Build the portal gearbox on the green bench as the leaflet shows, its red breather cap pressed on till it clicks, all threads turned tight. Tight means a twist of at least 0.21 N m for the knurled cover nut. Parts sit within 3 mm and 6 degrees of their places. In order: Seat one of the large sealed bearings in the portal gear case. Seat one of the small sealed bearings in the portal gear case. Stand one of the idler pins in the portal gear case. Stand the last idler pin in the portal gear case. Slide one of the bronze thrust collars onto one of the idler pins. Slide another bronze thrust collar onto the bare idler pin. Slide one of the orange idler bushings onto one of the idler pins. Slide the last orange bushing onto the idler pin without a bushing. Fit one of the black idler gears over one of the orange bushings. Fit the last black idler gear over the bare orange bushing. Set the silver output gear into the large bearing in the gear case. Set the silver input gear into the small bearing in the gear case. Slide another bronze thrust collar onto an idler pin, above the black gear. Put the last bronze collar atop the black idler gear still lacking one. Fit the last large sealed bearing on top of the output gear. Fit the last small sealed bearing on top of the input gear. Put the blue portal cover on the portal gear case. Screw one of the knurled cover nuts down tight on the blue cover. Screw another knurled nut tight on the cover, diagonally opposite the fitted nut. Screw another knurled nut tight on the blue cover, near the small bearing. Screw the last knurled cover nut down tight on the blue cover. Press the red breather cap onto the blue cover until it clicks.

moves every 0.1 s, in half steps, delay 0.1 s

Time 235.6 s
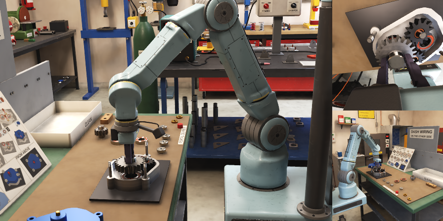C517 R472620508500600500507500600034e534520530

R500504500
R502502500
R502502502
R502502502
R500502500
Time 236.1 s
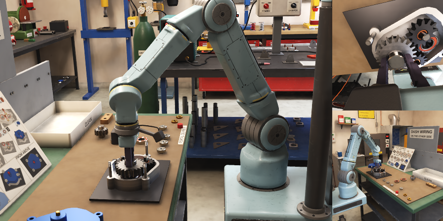C517 R472623508500600500507500600034e532521529

R502502500
R502502500
R500502500
R500502500
R500502500
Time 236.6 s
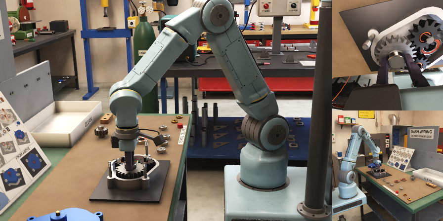C517 R472626508500600500507500600034e531521529

R502500502
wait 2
R502496502
R502502500500500500510
R502502500500500500506
hold
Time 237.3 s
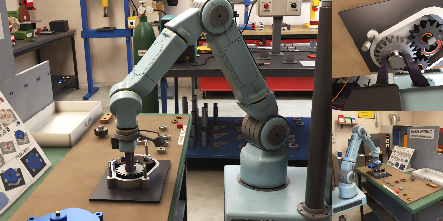C517 R472626508500600500507500600040e531521528

hold
hold
hold
hold
hold
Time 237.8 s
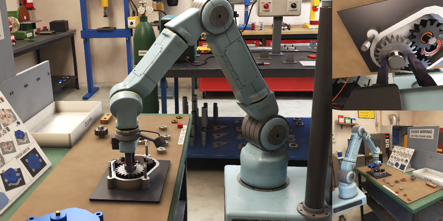C517 R472626508500600500507500600040e531521528

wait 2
R500492500
R500480498
R500458498
R500438500
R500428500
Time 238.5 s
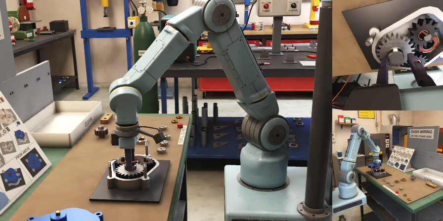C517 R472620508500600500507500600040e535519530

R500426500
R500426500
R502424500
R500428500
R500426500
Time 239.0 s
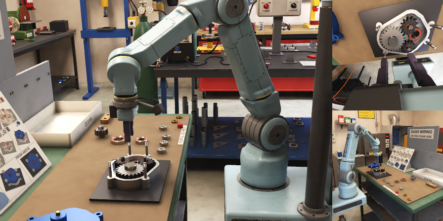C517 R472599508500600500507500600040e543515534

R500428502
R498432508
R489444529
R480466553500502498497
R470496576
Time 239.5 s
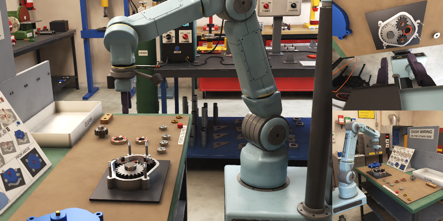C517 R470581512500600500507500600040e547514537

R466522590
R464532596
R464534596500502502500
R464534594
R464534596500502500500e461514514
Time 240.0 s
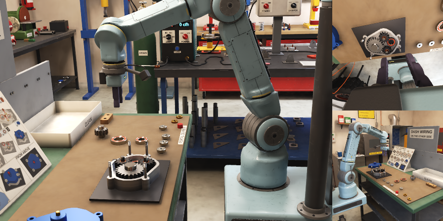C517 R461588537500600500508500600037e539516542

R464534596
R464536594
R464534596502502502500
R466534594
R466534594500502500500
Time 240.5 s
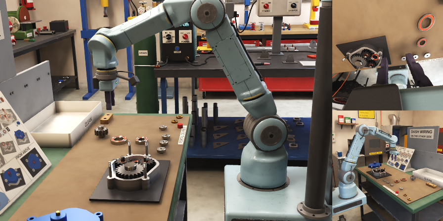C517 R451597563500600500509500600037e526522548

R464534596500502500500
R464534596
R464534596502502500500
R464534596
R466534592500502502500
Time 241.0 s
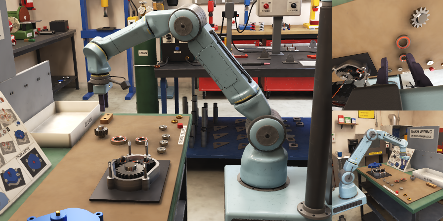C517 R442607589501600500511500599037e512532560

R468536588500502502500
R472538577
R482542547
R493546520
R496536502
